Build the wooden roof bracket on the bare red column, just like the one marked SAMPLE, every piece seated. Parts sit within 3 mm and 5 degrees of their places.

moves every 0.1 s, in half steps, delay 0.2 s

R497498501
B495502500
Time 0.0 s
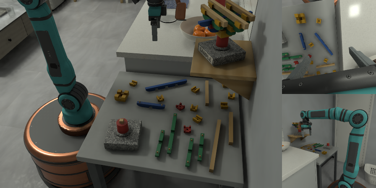C541 R504639513500600500514500599110

B483508500
B469514500
B459519500
B458520500
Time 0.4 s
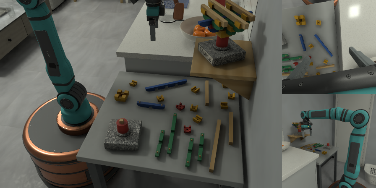C541 R500639515500600500514500599110

B464517500
B477510500
hold
hold
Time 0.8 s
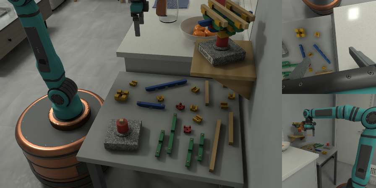C541 R484639525500600500514500599110

hold
R496496500
hold
hold
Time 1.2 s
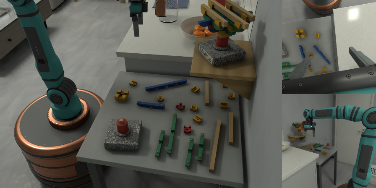C541 R484639525500600500514500599110

hold
R494506493500494500500
R488514486500486500500
R483528473500474500500
R478538465500466500489
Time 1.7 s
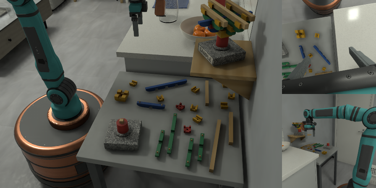C541 R484639525500600500512500599110

R475548457500458500500
R473554452500454500486
R472556449500452500500
R470556448498452499491
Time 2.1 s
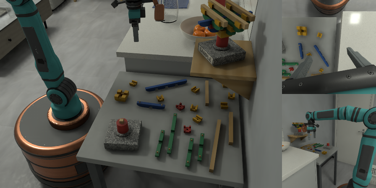C541 R481645520500600500497500600099

R470558448498450499500
R470556448498450499492
R472556449500450500500
R472556449500452500492
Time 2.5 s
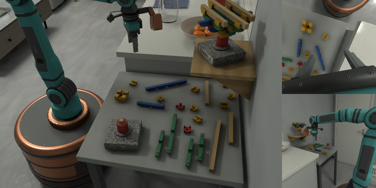C541 R476654512500600500470500595081

R472556449500452500500
R469558450500452500500
R469558450500450500500
R470558448500450500500
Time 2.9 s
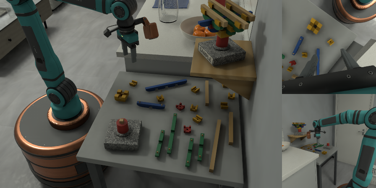C541 R472664503500600500444500583065

R472558449498450499500
R472558449498452499500
R471560451498452499500
R471560451500452500500
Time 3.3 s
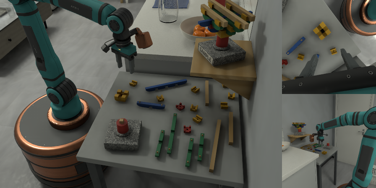C541 R467675494500600500421500561065

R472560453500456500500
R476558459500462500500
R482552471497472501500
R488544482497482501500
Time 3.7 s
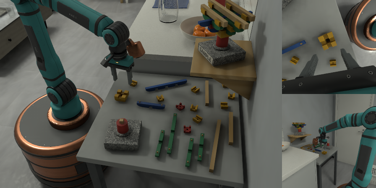C541 R463684487500600500409500541065

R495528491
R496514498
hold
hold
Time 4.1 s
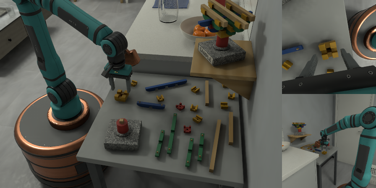C541 R461692483500600500404500529065

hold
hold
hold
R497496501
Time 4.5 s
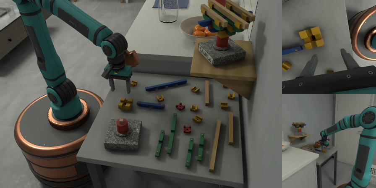C541 R461692483500600500404500529065

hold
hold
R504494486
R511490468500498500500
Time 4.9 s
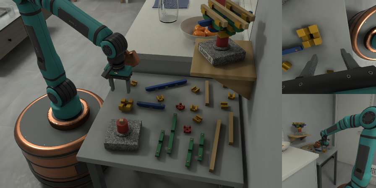C541 R461692483500600499404500529065

R519488445500496500500
R523488430502494501500
R524490428500494500500
R522492438500494500500
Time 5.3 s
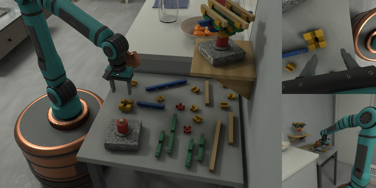C541 R463691477500600500404500528065

R514500456
R508510475
R503512488
hold
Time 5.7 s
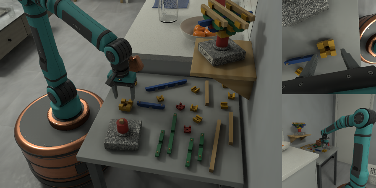C541 R466691467500600500403500525065

hold
hold
R499514502
R501530503
R501542503
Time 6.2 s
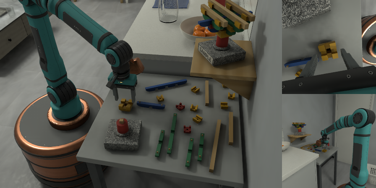C541 R466692466500600500403500525065

R499540502
R499532502
R497520501
R499510502
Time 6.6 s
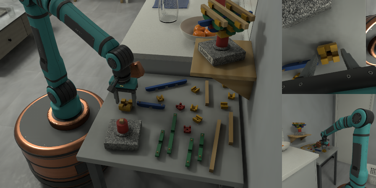C541 R467698466500600500403500525065

hold
R499500502
R497498501501500498460
R497498501501500498460
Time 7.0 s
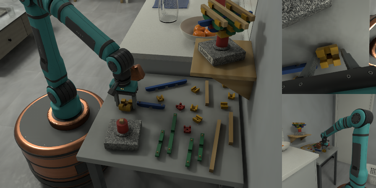C541 R467701466500600500403500525065

R497498501500500500460
R499498502500500500490
R499496502500500500490
R499486502500500500490
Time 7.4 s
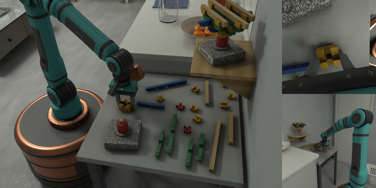C541 R466701466500600500403500525051

R499474502
R499458502
R499452502
R497460501
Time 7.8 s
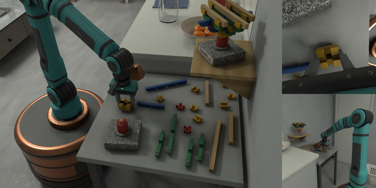C541 R467699466500600500403500525051

hold
hold
hold
hold
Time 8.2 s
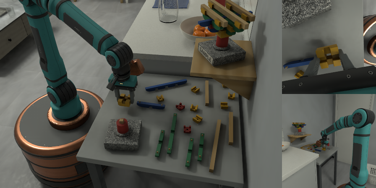C541 R467694466500600500403500525051

R499484493
R500468480500498500500
R499450456500496500500
R498440432500492500500
R499434410500490500500
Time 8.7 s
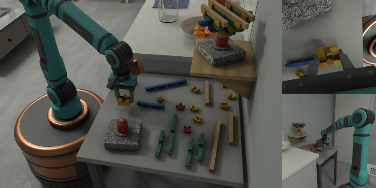C541 R466692465500600500403500525051

R499432395498490499500
R499430389497490501500
R498432386497490501500
R497438388497490501500
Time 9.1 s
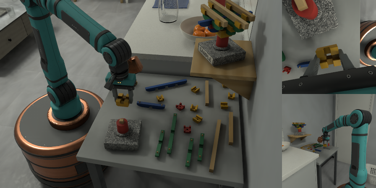C541 R467682452500600501402500520051

R499450395498490499500
R498466412498492499500
R497482429498494499500
R497500455499496502500
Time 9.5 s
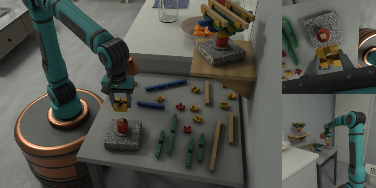C541 R466672434500600500401500514051

R497514477
R499514491
hold
hold
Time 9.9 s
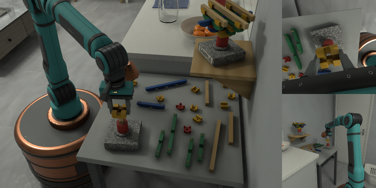C541 R466672424500600500401500511051

hold
hold
R497508501
R497518501
R497526501499498497500
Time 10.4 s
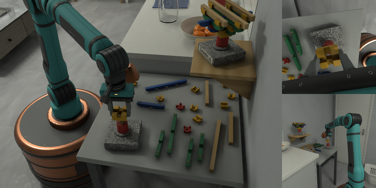C541 R466673424500600500401500511051

R499524502
R498522504
R499516502500500500500
R499512502
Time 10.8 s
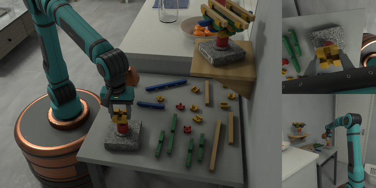C541 R466676424500600500401500511051

hold
R497502501
hold
hold
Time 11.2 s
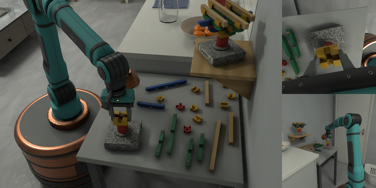C541 R466679424500600500401500511051

hold
R499498502500500500510
hold
hold
hold
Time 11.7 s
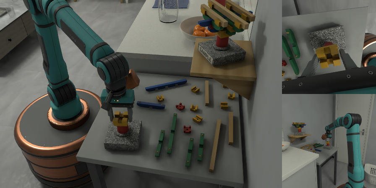C541 R466679424500600500401500511061

R498488504
R498470504
R499454502
R504446500
R521452491
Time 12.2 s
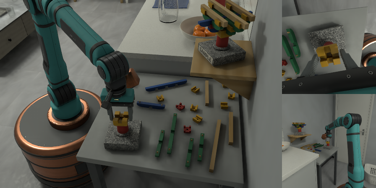C541 R466676424500600500401500511061

R547466481500502500500
R577482467500506500487
R601496456500508500500
R617512450500508500486
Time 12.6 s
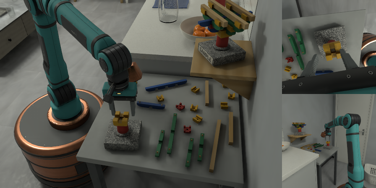C541 R471670422500600500401500511061

R625524446500508500500
R627534445500508500491
R627542445
R627544447499508497500
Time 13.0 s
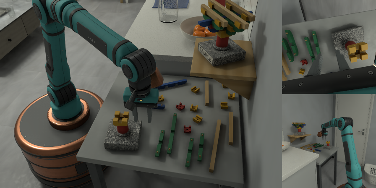C541 R489672413500600501401499516029

R627546447499508497500
R627546447499508497500
R627548447498508499500
R618548448498506499500
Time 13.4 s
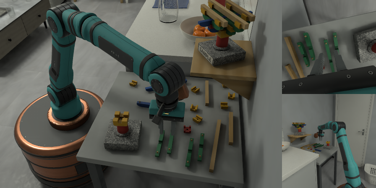C541 R510680404500600501402500520028

R606546454498506499500
R585542464
R558538477499504497500
R531530487
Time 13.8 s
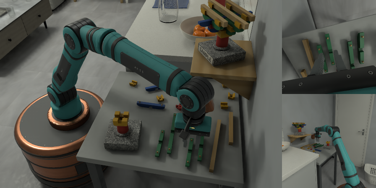C541 R531689394500600500403500524028

hold
hold
hold
hold
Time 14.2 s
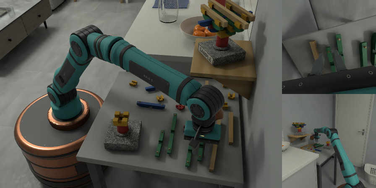C541 R535693393500600500403500525028

R499514502
R501530503
R501542503
R501542503
R498532504
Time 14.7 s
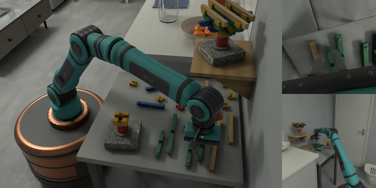C541 R535696393501600500403501525028

R498520504
R498510504
R499502502
hold
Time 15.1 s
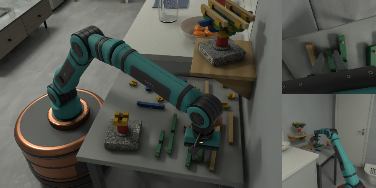C541 R535702393501600500403501525028

R497496501500500500472
R497496501
hold
hold
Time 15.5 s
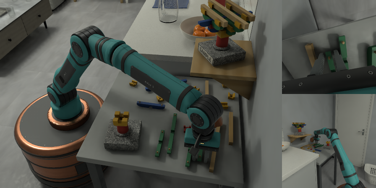C541 R535702393501600500403501525025

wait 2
R499484502
R499472502
R499456502
R497448503
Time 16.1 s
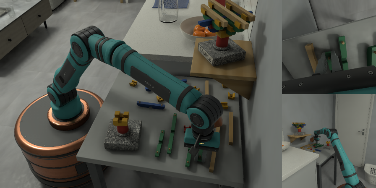C541 R535702393500600500403500525013

R489448506
R476452510500498500500
R451454514
R427454519500496500500
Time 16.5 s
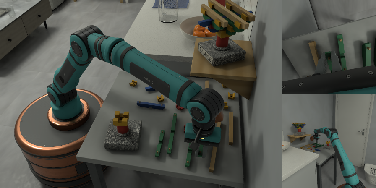C541 R535695393501600500403501525013

R405452525500496500500
R390448529500494500500
R385448532500494500500
R382450533500492500500
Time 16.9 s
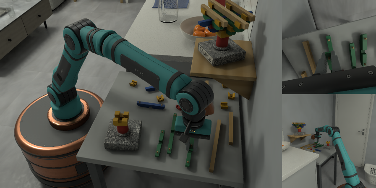C541 R525688395501600500403501523013

R381450530
R383450531499492502500
R387452530
R395456527501494503500
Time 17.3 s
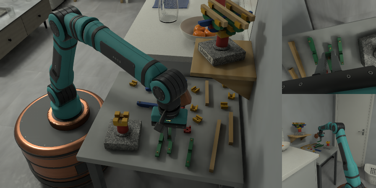C541 R505680401501600500402501519013

R411464525
R429470520502496501500
R455482514
R477488508
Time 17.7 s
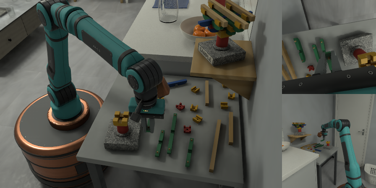C541 R490674405500600500401500516013

hold
hold
hold
hold
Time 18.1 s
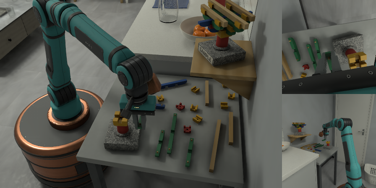C541 R484672406500600501401500515013

hold
hold
R498496504
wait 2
R484490506
R468486508500498500500
R445476516
R429470520500496500500
